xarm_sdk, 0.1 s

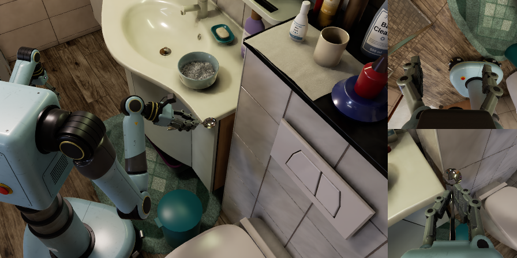R 349 -470 830, 25 -85 -46, -96 -28 -1, 5. L 489 241 629, -7 0 -100, 0 -100 0, 104. Camera -391 -639 1827, 58 13 -81, 23 -97 0
right.set_servo_cartesian([349.1, -470.5, 830.4, -179.0, -62.5, -74.7])
right.set_gripper_position(44)
left.set_servo_cartesian([488.7, 240.9, 628.9, -179.8, 3.9, 0.0])
left.set_gripper_position(850)

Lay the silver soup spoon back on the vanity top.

right.set_servo_cartesian([391.8, -467.3, 857.9, -183.8, -63.2, -62.7])
right.set_gripper_position(0)
left.set_servo_cartesian([488.6, 241.0, 628.9, -179.8, 3.9, 0.0])
